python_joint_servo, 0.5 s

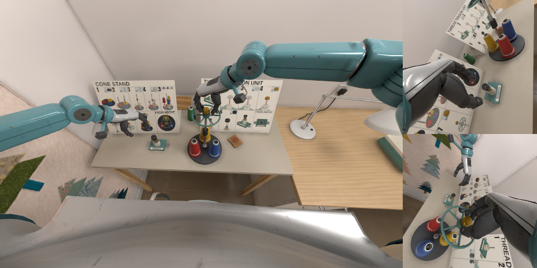R joints 96 27 -102 98 93 -43 -1, 447 0 1167, 0 0 -100, 33 95 0, 28, tips 15 25 124, 24 68 126, 7 69 126. L joints 50 73 -69 110 75 -39 -5, 423 302 1051, 0 0 -100, -76 65 0, 52, tips 15 -13 125, 23 -80 126, 6 -81 125. Torso joints 492. Base. Head 3 56. Camera 93 4 1536, 55 3 -83, 5 -100 0
right.servo_j([1.682, 0.473, -1.780, 1.717, 1.632, -0.749, -0.010])
right.gripper.move(0.028)
right.move_thumb(0.015, 0.025, 0.124)
right.move_index(0.024, 0.068, 0.126)
right.move_middle(0.007, 0.069, 0.126)
left.servo_j([0.870, 1.268, -1.213, 1.914, 1.310, -0.677, -0.085])
left.gripper.move(0.052)
left.move_thumb(0.015, -0.013, 0.125)
left.move_index(0.023, -0.080, 0.126)
left.move_middle(0.006, -0.081, 0.125)
torso.move(0.492)
base.move(0.000, 0.000, 0.000)
head.move(0.050, 0.986)

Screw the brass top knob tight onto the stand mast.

right.servo_j([1.527, 0.245, -1.547, 1.179, 2.115, -1.332, -1.268])
right.move_index(0.024, 0.068, 0.125)
right.move_middle(0.007, 0.067, 0.126)
left.servo_j([0.874, 1.272, -1.210, 1.919, 1.314, -0.681, -0.085])
left.move_thumb(0.015, -0.013, 0.124)
torso.move(0.489)
